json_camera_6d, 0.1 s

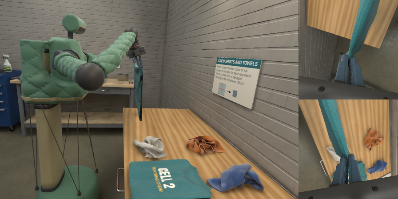R -54 -214 1178, 30 91 29, 94 -32 6, 4. L -145 -373 1785, 30 91 29, -94 32 -6, 5. Base. Camera 1387, 7 -97 -24
{"right": {"position": [-0.054, -0.214, 1.178], "rotation": [-0.145, -0.253, 0.957, 0.944, -0.324, 0.057], "gripper": 0.004}, "left": {"position": [-0.145, -0.373, 1.785], "rotation": [0.146, 0.252, -0.957, -0.944, 0.324, -0.059], "gripper": 0.005}, "base": [0.000, 0.000, 0.000]}

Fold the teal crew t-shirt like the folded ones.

{"right": {"position": [-0.066, -0.239, 1.169], "rotation": [-0.145, -0.251, 0.957, 0.933, -0.356, 0.048], "gripper": 0.006}, "left": {"position": [-0.157, -0.399, 1.777], "rotation": [0.146, 0.250, -0.957, -0.933, 0.356, -0.049], "gripper": 0.007}, "base": [0.000, 0.000, 0.000]}
